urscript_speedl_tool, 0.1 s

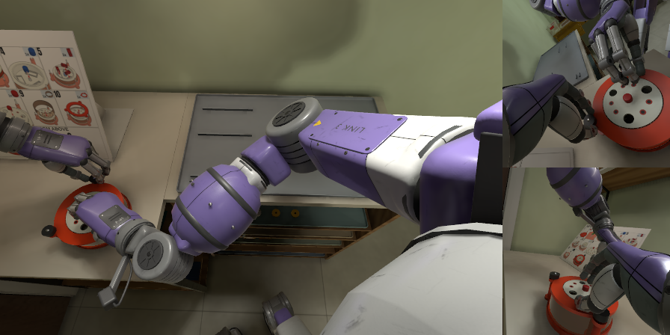R -324 462 143, -66 74 13, -51 -57 64, 29, tips 16 26 124, 24 70 126, 7 70 125, -10 40 66. L -361 469 252, 1 100 0, -100 1 -9, 19, tips 17 -30 124, 25 -63 126, 7 -64 125, -10 -43 56. Base. Head -29 60. Camera 535, 0 86 51, 100 0 0

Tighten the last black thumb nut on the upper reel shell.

speedl(in_tool([0.000, 0.000, 0.000, 0.00, 0.00, 0.00]), a=5) # right
rq_move(106) # right
set_thumb([0.000, 0.000, 0.000]) # right
set_index([0.000, 0.000, 0.000]) # right
set_middle([0.000, 0.000, 0.000]) # right
set_ring([0.000, 0.000, 0.000]) # right
speedl(in_tool([0.001, 0.003, 0.001, -0.02, -0.03, -1.94]), a=5) # left
rq_move(190) # left
set_thumb([-0.002, 0.013, -0.001]) # left
set_index([-0.004, -0.029, -0.004]) # left
set_middle([0.000, -0.014, 0.000]) # left
set_ring([0.000, 0.005, 0.015]) # left
set_base([0.000, 0.000, 0.00])
set_head([0.00, 0.00])
